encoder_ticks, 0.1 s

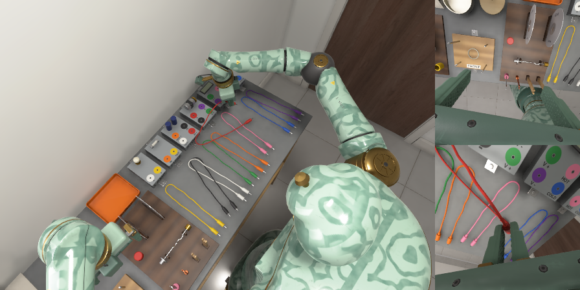R joints 115 33 -108 73 -119 118 -51, 583 -268 134, -14 -18 -97, 76 -65 0, 11. L joints -2 127 33 111 164 -109 72, 416 328 314, 0 0 -100, 0 -100 0, 110. Torso joints 238. Base. Camera 215 219 974, 30 -34 -89, -74 -67 0
3355,2420,823,2882,692,3388,1465,11,2027,3495,2428,3307,3913,804,2863,110,238,0,0,2048

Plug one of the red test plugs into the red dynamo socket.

3334,2441,917,2900,702,3349,1678,0,2028,3495,2428,3307,3913,804,2863,110,238,0,0,2048
